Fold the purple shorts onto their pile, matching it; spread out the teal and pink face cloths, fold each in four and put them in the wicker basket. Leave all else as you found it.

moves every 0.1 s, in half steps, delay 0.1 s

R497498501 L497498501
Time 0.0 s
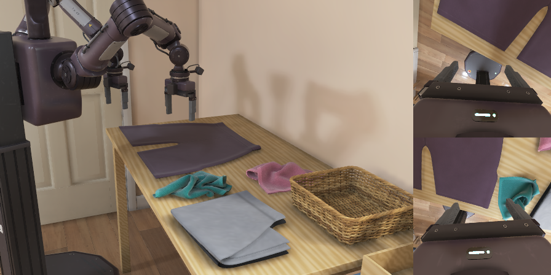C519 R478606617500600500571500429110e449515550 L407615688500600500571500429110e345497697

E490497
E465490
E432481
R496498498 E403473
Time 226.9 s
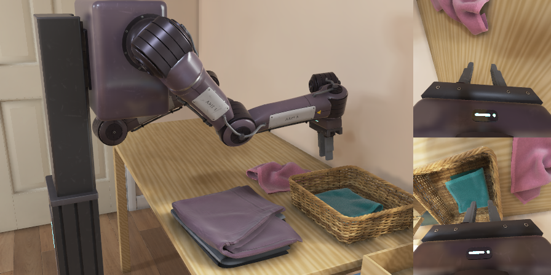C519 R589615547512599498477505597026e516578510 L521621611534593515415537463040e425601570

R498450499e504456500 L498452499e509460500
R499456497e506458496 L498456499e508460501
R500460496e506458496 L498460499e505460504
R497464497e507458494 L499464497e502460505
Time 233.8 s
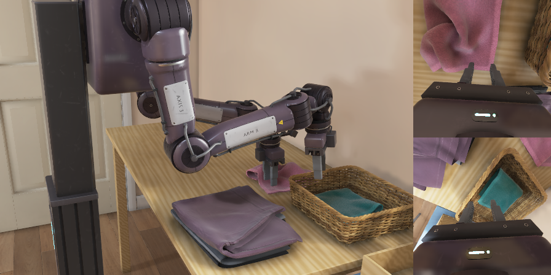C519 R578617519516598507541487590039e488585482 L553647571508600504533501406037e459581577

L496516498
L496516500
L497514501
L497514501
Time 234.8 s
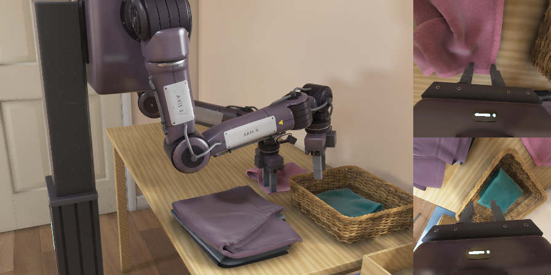C519 R578617519516598507541487590039e488585482 L553653571508600504533501406037e460580576

hold
hold
hold
hold
L496502500500500500493
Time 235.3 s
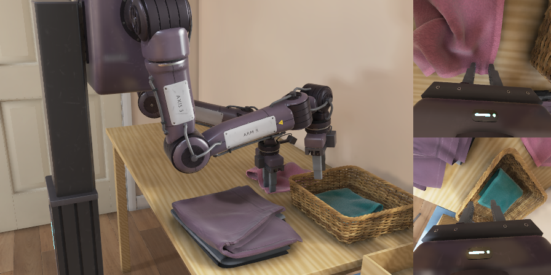C519 R578617519516598507541487590039e488585482 L553653571508600504533501406029e460580576

hold
hold
hold
L497502501500500500492
hold
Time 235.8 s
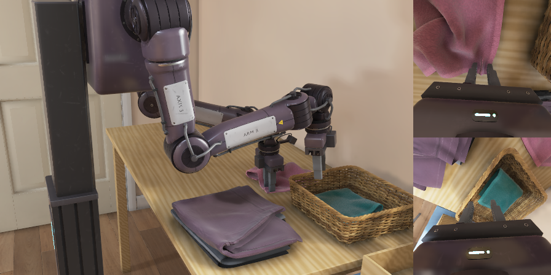C519 R578617519516598507541487590039e488585482 L553653571508600504533501406017e460580576

hold
hold
L496502500500500500494
hold
L496504500500500500497
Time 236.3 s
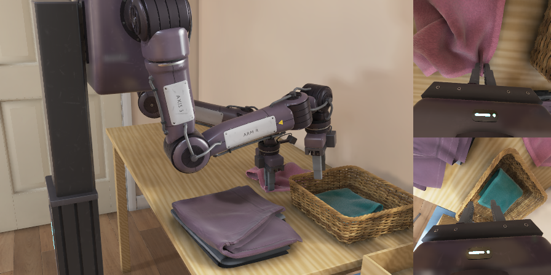C519 R578617519516598507541487590039e488585482 L553653571508600504533501406009e460580576

hold
hold
hold
hold
L497502501500500500490
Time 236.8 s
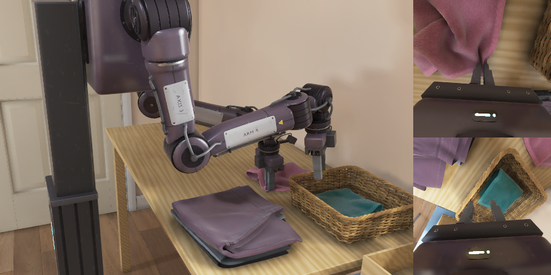C519 R578617519516598507541487590039e488585482 L553653570508600504533501406006e460580576

hold
hold
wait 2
L490492502501500498500
L484482502502500496500
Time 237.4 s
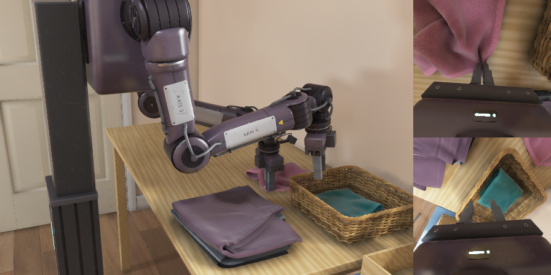C519 R578617519516598507541487590039e488585482 L553653571508600504533501406005e460580576

L480478500502502496500
L478478501502502496500
L476480500502502496500
L473482501502502496500
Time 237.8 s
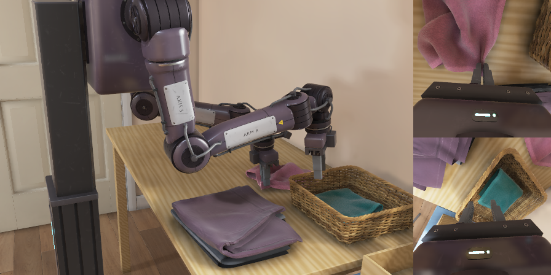C519 R578617519516598507541487590039e488585482 L549648571511599505532501405005e454583578

L469484502502506496500
L464488502503508497500
L456490501504510495500
L450490500504512495500
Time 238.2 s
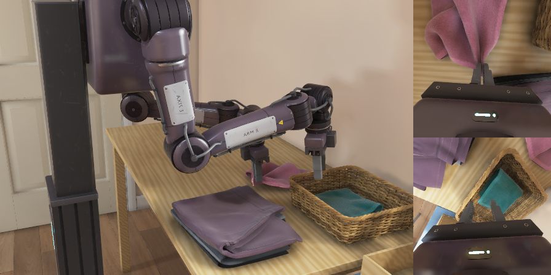C519 R578617519516598507541487590039e488585482 L542645571514599507528502404005e446585580

L447490501503512497500
L449492502503512497500
L454494506503512497500
L457494508503512497500
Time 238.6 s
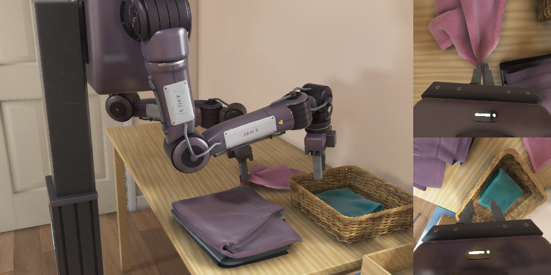C519 R578617519516598507541487590039e488585482 L531643571518598508519504402005e434586584

L461494509504518500500
L466494509506524502500
L469496511506528502500
L470496513506528502500
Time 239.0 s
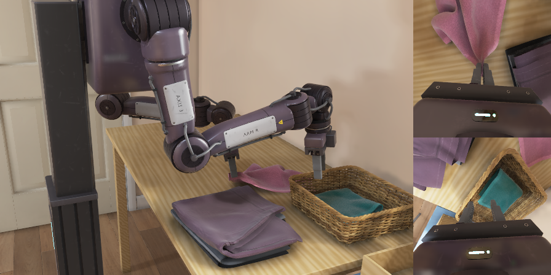C519 R578617519516598507541487590039e488585482 L523642573519598509504508400005e425585588

L471496511506528502500
L473496512506528502500
L475498513506528502500
L477498514506526502500
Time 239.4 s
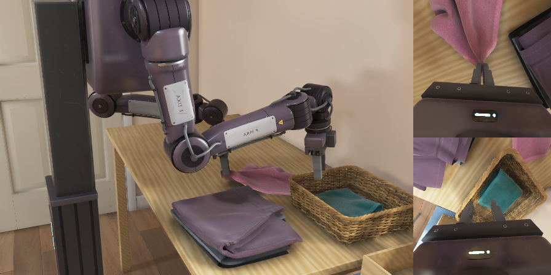C519 R578617519516598507541487590039e488585482 L517642576519598508482512402005e419584590

L485498509504516502500
hold
hold
hold
hold
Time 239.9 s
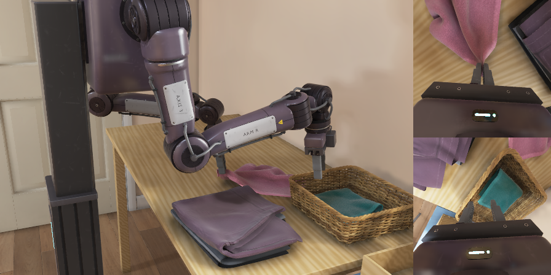C519 R578617519516598507541487590039e488585482 L515641578519598509473514405005e416583590

hold
L499498497
hold
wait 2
B498503500
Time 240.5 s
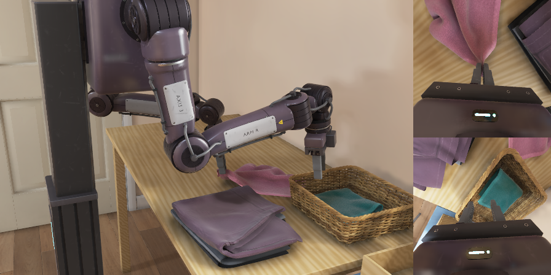C519 R578617519516598507541487590039e488585482 L515641577519598509473514405005e416583590

B493514500
B487529500
B482540500
B481543501
